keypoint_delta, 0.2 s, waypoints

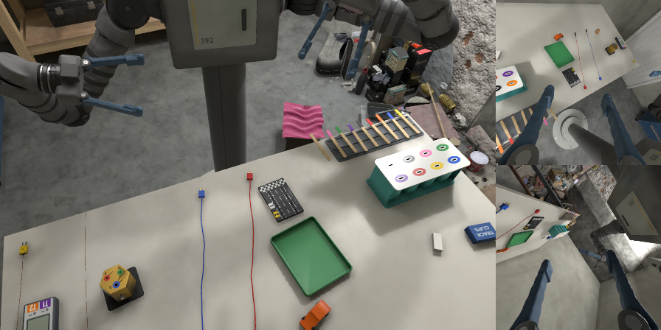R -250 523 629, 97 21 14, -4 -40 91, 113. L 175 478 651, -35 77 -54, -93 -23 27, 100. Camera 798, 0 79 61, 100 0 0

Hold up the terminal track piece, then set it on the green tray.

R527498495476525530506541448 L483521480510508492515503508
